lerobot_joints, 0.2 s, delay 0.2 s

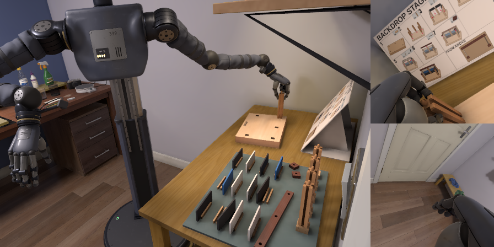R joints 55 58 -79 123 30 -71 73, 484 -208 252, 0 0 -100, 100 0 0, 96, tips 15 -12 123, 21 106 124, 4 106 125, -13 107 122, -28 104 102. L joints -41 36 95 43 69 -57 -53, -91 817 160, 3 2 -100, -54 -84 -3, 8, tips 16 -31 124, 16 -63 124, 7 -45 62, -10 -43 56, -22 -42 51. Torso joints 852. Base. Camera 1176 178 664, -90 7 -42, 12 99 -9
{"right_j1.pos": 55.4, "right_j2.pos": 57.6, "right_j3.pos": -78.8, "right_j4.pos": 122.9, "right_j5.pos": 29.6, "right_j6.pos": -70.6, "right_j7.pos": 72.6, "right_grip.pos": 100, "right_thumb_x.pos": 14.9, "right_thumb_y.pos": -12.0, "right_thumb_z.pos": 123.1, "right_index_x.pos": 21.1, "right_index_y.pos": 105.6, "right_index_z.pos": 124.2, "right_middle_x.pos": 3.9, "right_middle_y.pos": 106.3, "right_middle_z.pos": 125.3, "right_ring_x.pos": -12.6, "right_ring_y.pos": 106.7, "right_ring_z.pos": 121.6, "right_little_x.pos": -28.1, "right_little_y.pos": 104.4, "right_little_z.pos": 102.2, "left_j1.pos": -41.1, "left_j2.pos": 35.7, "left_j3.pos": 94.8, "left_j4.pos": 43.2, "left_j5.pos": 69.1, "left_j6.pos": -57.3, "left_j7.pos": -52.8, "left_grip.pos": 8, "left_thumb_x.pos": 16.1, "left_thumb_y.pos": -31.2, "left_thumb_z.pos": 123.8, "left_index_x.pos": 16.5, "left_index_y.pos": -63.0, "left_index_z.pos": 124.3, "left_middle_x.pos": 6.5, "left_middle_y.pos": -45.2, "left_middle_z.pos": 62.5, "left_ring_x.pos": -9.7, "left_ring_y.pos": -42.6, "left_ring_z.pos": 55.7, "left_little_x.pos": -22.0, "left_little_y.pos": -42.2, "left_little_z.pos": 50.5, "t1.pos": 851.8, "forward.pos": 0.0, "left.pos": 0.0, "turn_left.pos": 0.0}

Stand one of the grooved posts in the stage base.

{"right_j1.pos": 55.4, "right_j2.pos": 57.6, "right_j3.pos": -78.8, "right_j4.pos": 123.0, "right_j5.pos": 29.6, "right_j6.pos": -70.7, "right_j7.pos": 72.6, "right_grip.pos": 100, "right_thumb_x.pos": 14.9, "right_thumb_y.pos": -12.0, "right_thumb_z.pos": 123.1, "right_index_x.pos": 21.1, "right_index_y.pos": 105.6, "right_index_z.pos": 124.2, "right_middle_x.pos": 3.9, "right_middle_y.pos": 106.3, "right_middle_z.pos": 125.3, "right_ring_x.pos": -12.6, "right_ring_y.pos": 106.7, "right_ring_z.pos": 121.6, "right_little_x.pos": -28.1, "right_little_y.pos": 104.3, "right_little_z.pos": 102.2, "left_j1.pos": -41.3, "left_j2.pos": 35.4, "left_j3.pos": 94.7, "left_j4.pos": 43.7, "left_j5.pos": 68.9, "left_j6.pos": -57.6, "left_j7.pos": -52.3, "left_grip.pos": 7, "left_thumb_x.pos": 16.1, "left_thumb_y.pos": -30.2, "left_thumb_z.pos": 123.8, "left_index_x.pos": 16.3, "left_index_y.pos": -64.3, "left_index_z.pos": 124.4, "left_middle_x.pos": 6.5, "left_middle_y.pos": -44.8, "left_middle_z.pos": 63.3, "left_ring_x.pos": -9.8, "left_ring_y.pos": -42.0, "left_ring_z.pos": 56.3, "left_little_x.pos": -21.7, "left_little_y.pos": -42.2, "left_little_z.pos": 50.4, "t1.pos": 852.0, "forward.pos": 0.0, "left.pos": 0.0, "turn_left.pos": 0.0}
